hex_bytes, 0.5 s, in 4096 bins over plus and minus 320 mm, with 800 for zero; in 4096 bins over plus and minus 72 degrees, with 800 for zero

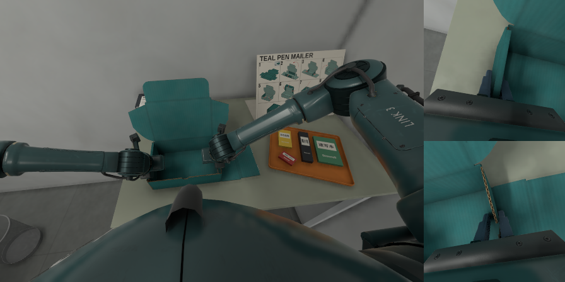R 16 530 357, -6 90 43, 99 0 13, 20. L -216 526 325, -5 86 50, 99 -2 13, 13. Base. Head -7 50. Camera 548, 0 76 65, 100 0 0

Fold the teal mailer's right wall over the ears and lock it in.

86C85267B7F279681FD947FF7FD800800800808E09800800800800800
